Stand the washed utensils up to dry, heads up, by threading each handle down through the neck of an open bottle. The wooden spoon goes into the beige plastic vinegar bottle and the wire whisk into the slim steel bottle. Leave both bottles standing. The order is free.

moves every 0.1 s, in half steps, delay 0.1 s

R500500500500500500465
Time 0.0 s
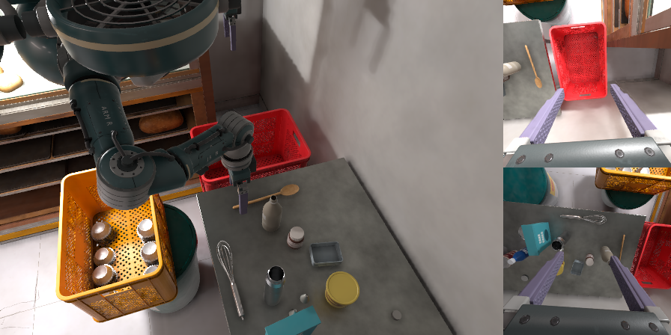C553 R494676358500600500471500596080e454605322 L484672521500600501472499596080e429613520

R502502520 L500486500
R507504550501500497500 L500466500
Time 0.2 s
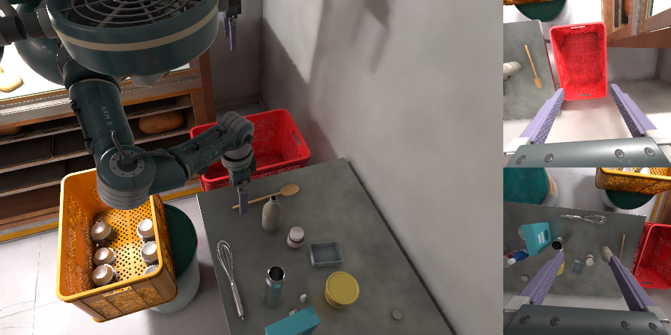C553 R494676358500600500471500596080e454605322 L484672521500600501472499596080e429613520

R512506582503498493500 L501452502
R518508604503498489500 L500452500
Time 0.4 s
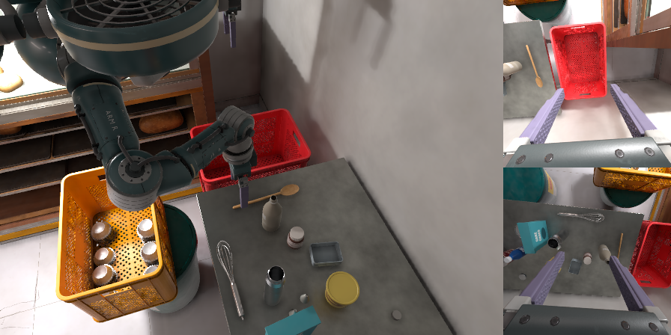C553 R495677365501600500471500596073e455610324 L484668521500600501472499596080e429612521

R528508616503498486500 L500468500
R537508623506498482500 L500484500
